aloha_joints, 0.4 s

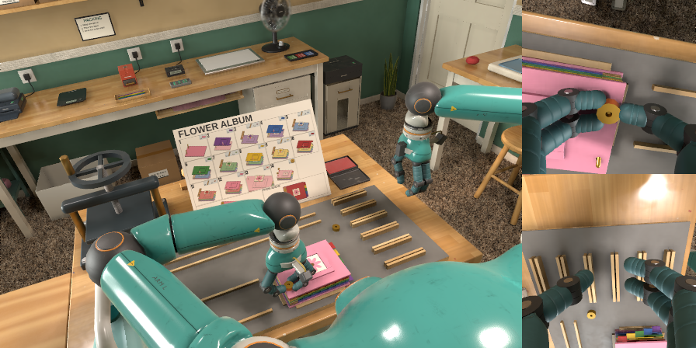R joints 92 83 -68 111 -78 91 51, 430 -292 1029, 1 1 -100, -100 1 -1, 30, tips 0 -24 145, 12 23 146, -12 23 147. L joints 91 51 -74 126 -91 86 -169, 337 82 933, 0 0 -100, -11 99 0, 10, tips 0 16 129, 12 -11 131, -12 -11 130. Torso joints 471. Base. Camera -157 262 1638, 78 -23 -59, -35 -93 -10
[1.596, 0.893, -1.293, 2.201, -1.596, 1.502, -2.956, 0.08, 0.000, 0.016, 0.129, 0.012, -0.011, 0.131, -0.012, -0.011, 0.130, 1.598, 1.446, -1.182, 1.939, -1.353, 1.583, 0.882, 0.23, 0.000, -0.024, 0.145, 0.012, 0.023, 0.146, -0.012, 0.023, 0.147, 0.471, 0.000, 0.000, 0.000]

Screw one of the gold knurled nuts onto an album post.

[1.596, 0.893, -1.291, 2.201, -1.594, 1.503, -2.916, 0.10, 0.000, 0.018, 0.129, 0.012, -0.013, 0.131, -0.012, -0.013, 0.130, 1.598, 1.446, -1.182, 1.939, -1.353, 1.583, 0.882, 0.24, 0.000, -0.024, 0.145, 0.012, 0.023, 0.146, -0.012, 0.023, 0.147, 0.471, 0.000, 0.000, 0.000]
